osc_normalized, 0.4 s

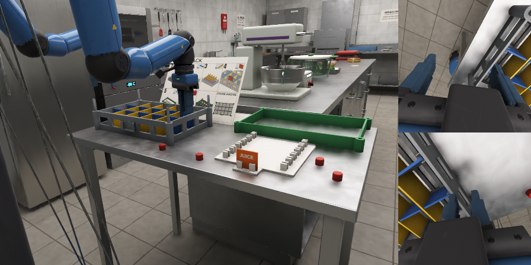R 424 -278 112, 1 0 -100, -56 -83 -1, 24. L 600 199 172, 0 0 -100, 0 -100 0, 94. Base. Camera -433 -648 327, 89 34 -31, 34 -94 -5

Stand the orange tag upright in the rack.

[-0.413, -0.510, -0.038, -0.004, 0.004, -0.719, 0.49, 0.000, 0.000, 0.000, 0.000, 0.000, 0.000, -1.00, 0.000, 0.000, 0.000]
